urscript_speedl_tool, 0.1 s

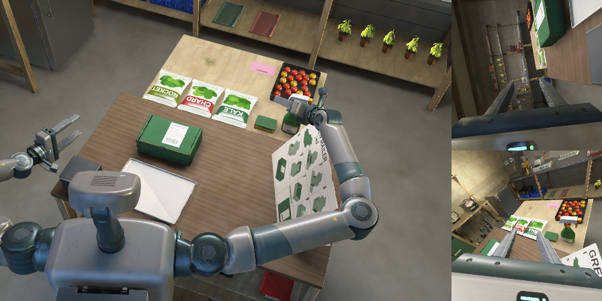R 296 1187 1189, -40 49 77, 86 50 13, 55. L -466 1308 1134, 51 14 85, -7 99 -12, 69. Base. Camera 1529, 5 78 62, 100 -7 0

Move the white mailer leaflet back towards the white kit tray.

speedl(in_tool([0.000, 0.014, -0.004, 0.01, 0.00, 0.02]), a=5) # right
rq_move(145) # right
speedl(in_tool([0.011, -0.005, 0.004, 0.00, 0.00, 0.00]), a=5) # left
rq_move(117) # left
set_base([-0.042, -0.245, -0.37])
